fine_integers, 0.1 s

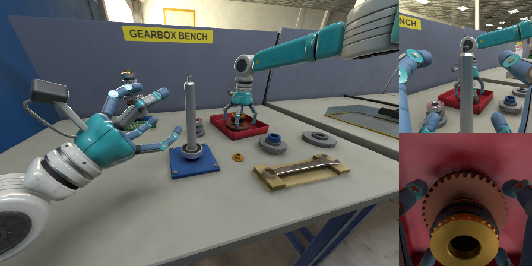R 561 -431 39, 0 1 -100, -75 -66 0, 102, tips 0 -58 123, 58 0 123, 0 57 123, -57 0 123. L 415 -78 181, 40 -87 30, -74 -11 67, 93, tips 0 53 123, 53 0 123, 0 -53 123, -53 0 123. Base. Camera 159 -41 260, 79 -40 -46, -45 -89 0
56121,-43132,3937,-28529,12968,130,10195,0,-5802,12332,5761,0,12317,0,5733,12322,-5734,0,12317,41467,-7775,18094,13222,-2418,10520,9277,0,5289,12323,5291,0,12306,0,-5328,12297,-5290,0,12322,0,0,0

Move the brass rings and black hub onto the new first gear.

56200,-43138,3884,-28530,12968,123,9280,0,-5002,12332,4961,0,12317,0,4933,12322,-4934,0,12317,41468,-7772,18105,13222,-2418,10522,9257,0,5366,12318,5327,0,12303,0,-5338,12289,-5274,0,12316,10,0,0
